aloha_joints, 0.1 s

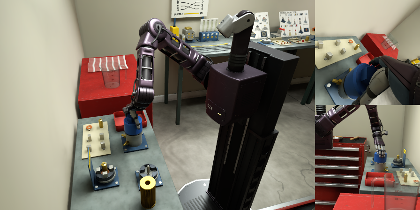R joints 134 14 -146 115 107 -75 157, 436 -165 129, 0 0 -100, 8 -100 0, 81, tips 13 -16 100, 18 95 101, 4 96 102, -11 96 99, -24 93 82. Torso joints 644. Base. Camera 689 590 703, -38 -76 -53, -89 45 0
[2.342, 0.251, -2.554, 2.006, 1.861, -1.314, 2.748, 1.00, 0.013, -0.016, 0.100, 0.018, 0.095, 0.101, 0.004, 0.096, 0.102, -0.011, 0.096, 0.099, -0.024, 0.093, 0.082, 0.644, 0.000, 0.000, 0.000]

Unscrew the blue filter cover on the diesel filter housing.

[2.343, 0.250, -2.553, 2.011, 1.849, -1.314, 2.733, 1.00, 0.013, -0.005, 0.104, 0.018, 0.082, 0.105, 0.004, 0.084, 0.105, -0.011, 0.082, 0.102, -0.023, 0.081, 0.089, 0.644, 0.000, 0.000, 0.000]
